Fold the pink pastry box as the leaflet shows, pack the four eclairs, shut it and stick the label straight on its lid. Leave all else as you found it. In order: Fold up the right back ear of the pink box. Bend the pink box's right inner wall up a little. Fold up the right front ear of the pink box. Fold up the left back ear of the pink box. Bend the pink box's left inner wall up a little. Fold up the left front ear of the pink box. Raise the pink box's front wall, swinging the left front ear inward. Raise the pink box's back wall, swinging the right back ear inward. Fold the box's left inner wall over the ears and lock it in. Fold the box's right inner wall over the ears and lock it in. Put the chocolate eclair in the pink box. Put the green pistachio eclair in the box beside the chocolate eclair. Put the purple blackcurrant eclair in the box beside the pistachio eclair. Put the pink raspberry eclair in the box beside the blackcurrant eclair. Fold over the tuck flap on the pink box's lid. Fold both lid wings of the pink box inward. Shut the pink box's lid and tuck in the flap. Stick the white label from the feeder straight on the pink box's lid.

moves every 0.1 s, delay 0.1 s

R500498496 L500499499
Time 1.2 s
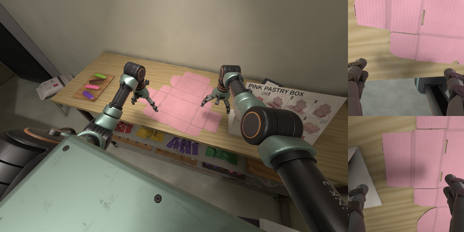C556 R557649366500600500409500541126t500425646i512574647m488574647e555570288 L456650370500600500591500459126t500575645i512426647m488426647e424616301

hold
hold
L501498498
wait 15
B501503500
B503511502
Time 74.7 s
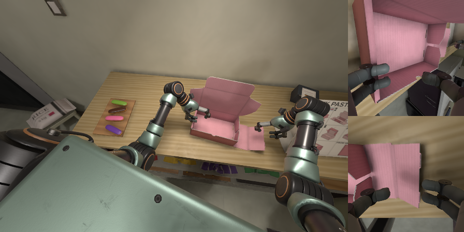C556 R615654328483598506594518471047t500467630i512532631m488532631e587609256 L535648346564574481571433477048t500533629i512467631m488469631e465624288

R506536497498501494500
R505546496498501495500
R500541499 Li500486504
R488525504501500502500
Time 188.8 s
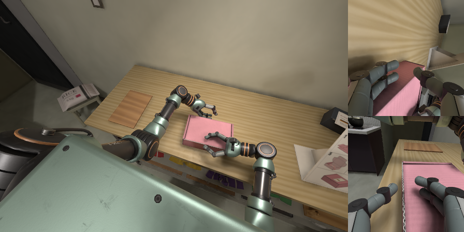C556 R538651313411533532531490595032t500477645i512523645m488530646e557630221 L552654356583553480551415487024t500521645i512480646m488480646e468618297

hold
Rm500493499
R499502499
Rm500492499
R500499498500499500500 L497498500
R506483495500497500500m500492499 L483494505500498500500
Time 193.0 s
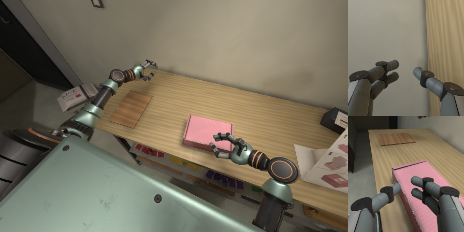C556 R542632306439550561563486576017t500482646i512516646m488516646e545630204 L465621421565523572487597481024t500521645i512480646m488480646e408608301

hold
hold
L501499498
hold
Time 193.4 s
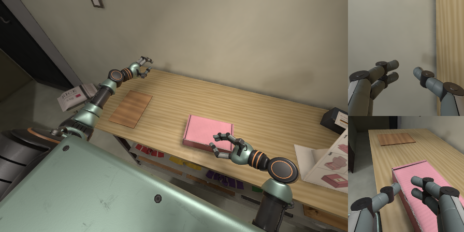C556 R542632306439550561563486576017t500482646i512516646m488516646e545630204 L462620424561519577488598485024t500521645i512480646m488480646e408608301

hold
hold
L502498498
R501499499 L503498498
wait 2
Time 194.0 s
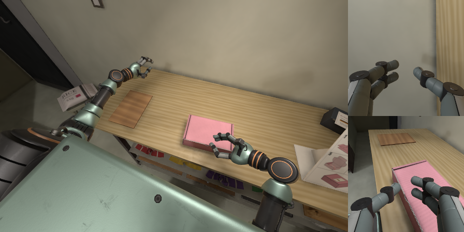C556 R542632306439550561563486576017t500482646i512516646m488516646e545630204 L462620424561519577488598485024t500521645i512480646m488480646e409608301

R501500498
hold
B500497496
B500489483
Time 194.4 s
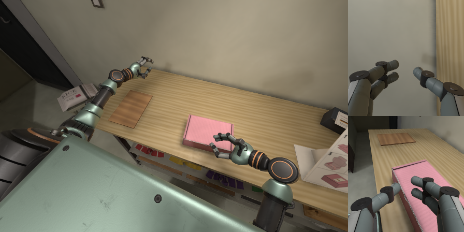C556 R542633306439551561563486576017t500482646i512516646m488516646e546630203 L462620424561519577488598485024t500521645i512480646m488480646e409608301

B500477464
B500467448
B500459437
B500457435
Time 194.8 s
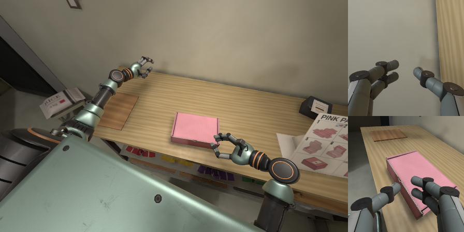C556 R543633306439551561563486576017t500482646i512516646m488516646e547630202 L463620424561519577488598485024t500521645i512480646m488480646e410609301

B499460439
B499467449
B500476462
R496498500 B500488480
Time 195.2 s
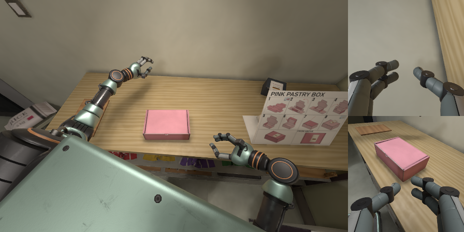C556 R542633306438550561563486576017t500482646i512516646m488516646e544630204 L462619424561519577488598485024t500521645i512480646m488480646e407608302

B502494487
B506489478
B512477460
B515467446
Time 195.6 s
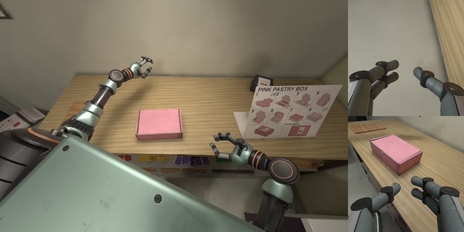C556 R544632306439551561563485576017t500482646i512516646m488516646e549630203 L463620424561519577489598485024t500521645i512480646m488480646e412608301

B517462437
B517461437
B516465441
B512473453
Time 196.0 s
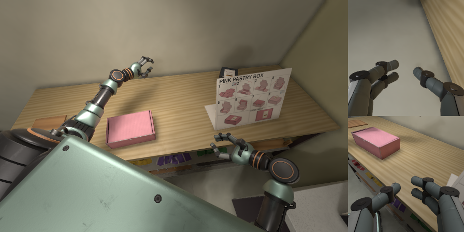C556 R542633306438550560563486576017t500482646i512516646m488516646e544630203 L462620424561520577487598485024t500521645i512480646m488480646e406608301

B507483469
B504493487
B507495486
L497500500 B514490472
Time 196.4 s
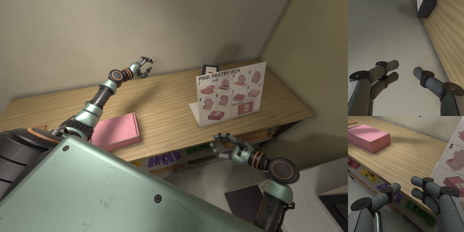C556 R542632306438550561563485576017t500482646i512516646m488516646e545630204 L462619424561519577488598485024t500521645i512480646m488480646e408608302

B523481453
B530474440
B534471434
B532473437
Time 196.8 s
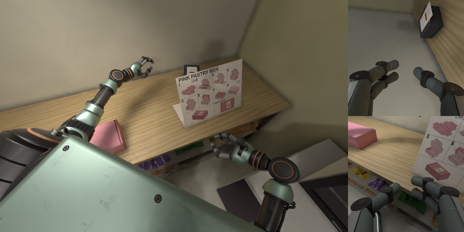C556 R543633306439550561563486576017t500482646i512516646m488516646e546630202 L463620424561520577488598485024t500521645i512480646m488480646e409609301

B528476443
B520483459
B510491477
hold
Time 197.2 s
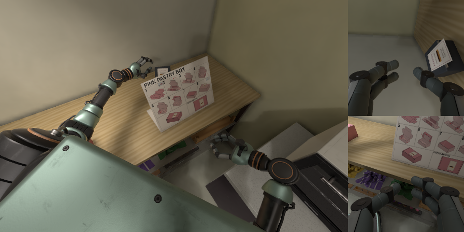C556 R542633305438550561563486576017t500482646i512516646m488516646e544630202 L461620423561520577487598485024t500521645i512480646m488480646e406608300

hold
hold
hold
hold
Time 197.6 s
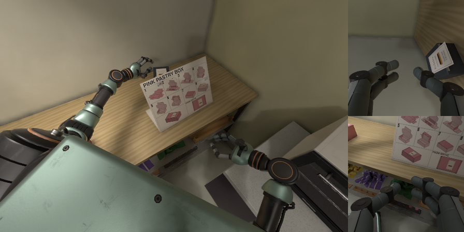C556 R543632306439551561563486576017t500482646i512516646m488516646e546630204 L462620424561519577488598485024t500521645i512480646m488480646e409608302

hold
hold
hold
hold
